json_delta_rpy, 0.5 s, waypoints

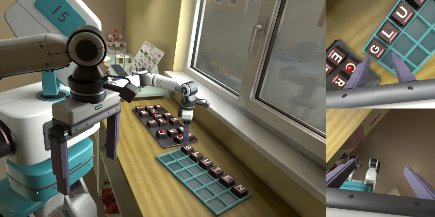R 401 -183 369, 0 0 -100, 0 -100 0, 128. L 354 500 86, 8 3 -100, 36 -93 0, 56. Base. Camera 717 -503 726, -41 81 -42, 87 49 10

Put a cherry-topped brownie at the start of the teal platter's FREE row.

{"right": {"position": {"x": -0.2, "y": -0.2, "z": 0.1}, "rotation": {"roll": 0.0, "pitch": -0.1, "yaw": 0.0}}, "left": {"position": {"x": -159.3, "y": 63.0, "z": -23.0}, "rotation": {"roll": -1.7, "pitch": 4.5, "yaw": 26.6}}, "base": {"forward": -0.1, "left": -0.1, "turn_left": 0.0}}
